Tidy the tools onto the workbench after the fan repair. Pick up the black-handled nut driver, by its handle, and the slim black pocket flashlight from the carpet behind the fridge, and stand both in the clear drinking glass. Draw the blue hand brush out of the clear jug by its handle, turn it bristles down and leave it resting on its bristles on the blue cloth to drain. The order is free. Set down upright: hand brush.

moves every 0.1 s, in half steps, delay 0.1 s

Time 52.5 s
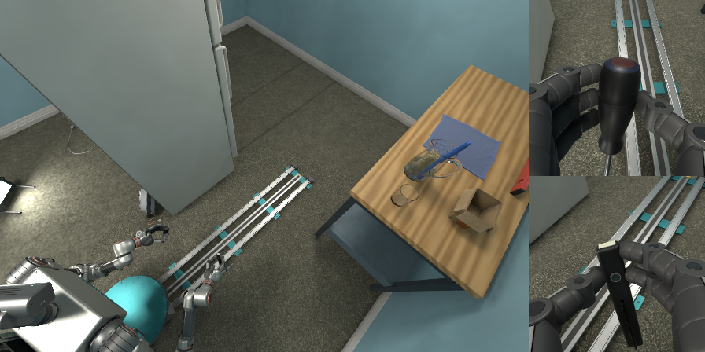C562 R439848299518548586598500480014t500482644i523511646m500514646r477586642e406836168 L354842337567553552561500421026t500523645i523480647m500479646r477480646e248854277

R500456500e500458500 L500456500e498458499
R500458500e500458500 L500456500e498458499
R500458500e500458500 L500458500e498458499
R500458500e500458500 L500460500e498458499
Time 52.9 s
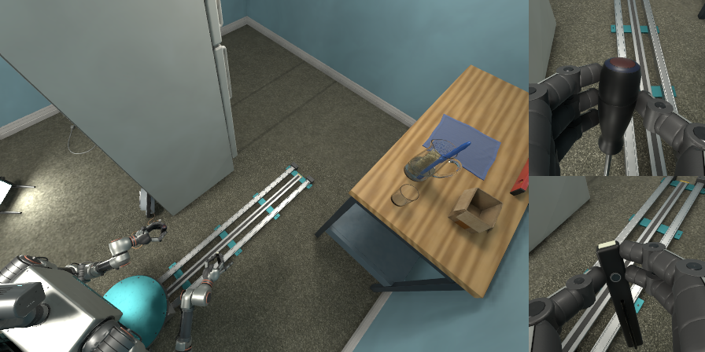C562 R439839299518548586598500480014t500482644i523511646m500514646r477586642e406827168 L354833337567553552561500421026t500523645i523480647m500479646r477480646e248845277

R500456500e501458498 L500456500e498458499
R500458500e500458500 L498458499e498458499
R500460500e498458499 L500460500e498458499
R500458500e498458499 L500458500t500478491m500513496r500513495e498458499
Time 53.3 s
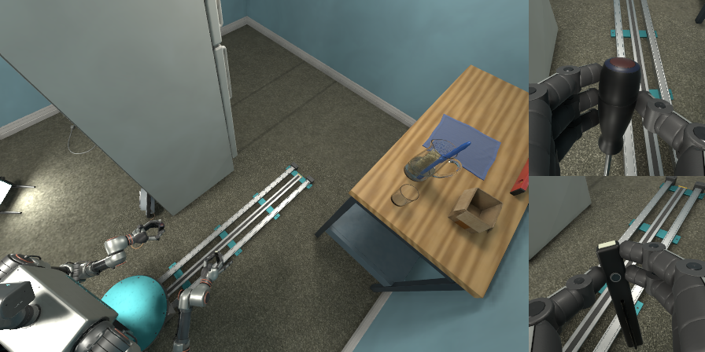C562 R439829299518548586598500480014t500482644i523511646m500514646r477586642e406818168 L354824337567553552561500421026t500523645i523480647m500479646r477480646e248835276

R500456500e501456498 L500454500e500458500
R500458500e501458498 L500456500e498458499
R500458500e500458500 L500458500e500458500
R500456500e500458500 L500458500e500458500
